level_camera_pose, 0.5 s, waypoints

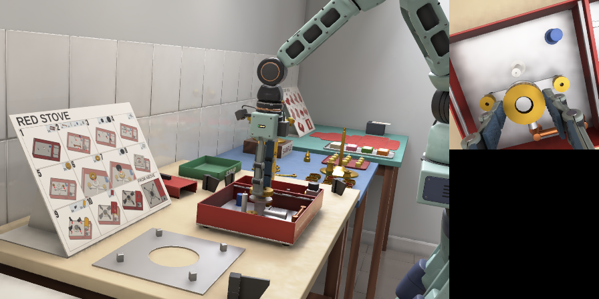R 119 313 1175, 0 100 0, 38 0 93, 56. Base. Camera 1236, 2 19 98, 100 -8 0
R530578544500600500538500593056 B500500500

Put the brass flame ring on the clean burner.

R530581544500600500538500593046
